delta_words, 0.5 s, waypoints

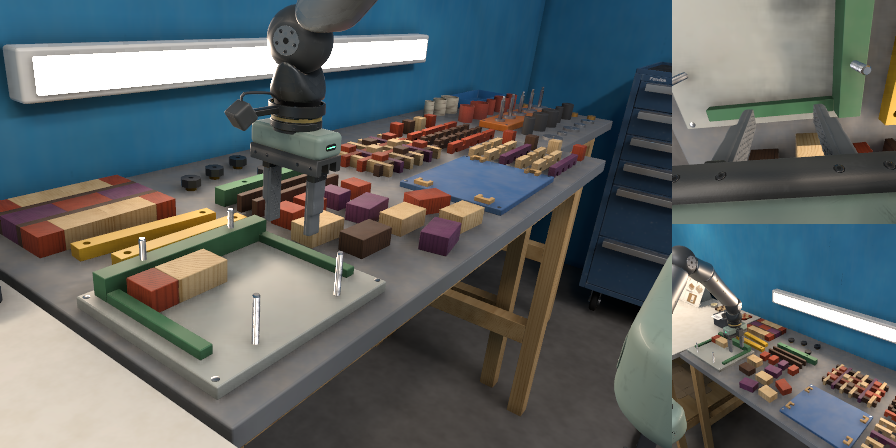R -38 282 694, 0 100 -1, -79 0 62, 58. Base. Camera 351, 3 38 92, 100 -7 0

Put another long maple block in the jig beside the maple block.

R right 136 away 129 tipaway 0
